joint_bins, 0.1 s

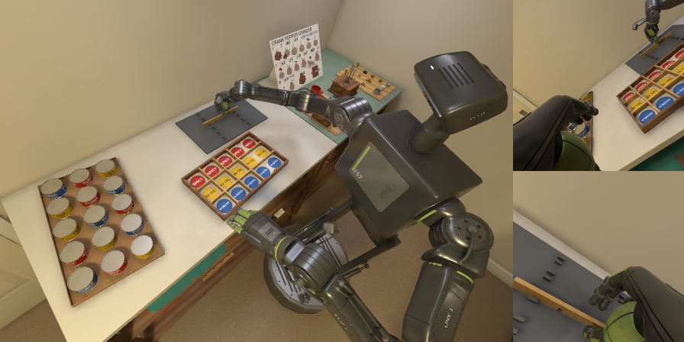R joints -15 58 29 90 25 -77 58, 347 -693 49, 3 -6 -100, 32 -95 7, 27, tips 15 26 124, 24 67 126, 6 68 125, -10 40 66, -21 39 60. L joints 70 36 -55 107 85 -62 -6, 473 11 245, 10 -27 -96, -34 89 -29, 96, tips 15 12 123, 21 -106 124, 4 -106 125, -13 -107 122, -28 -104 102. Torso joints 459. Base. Camera 626 220 851, -31 -52 -80, -92 37 12

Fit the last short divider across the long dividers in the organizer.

130 127 125 126 127 130 128 45 128 128 128 128 127 128 128 128 128 128 128 128 128 128 128 128 128 128 128 128 128 128 255 128 128 128 128 128 128 128 128 128 128 128 128 128 128 128 128 128 128 128
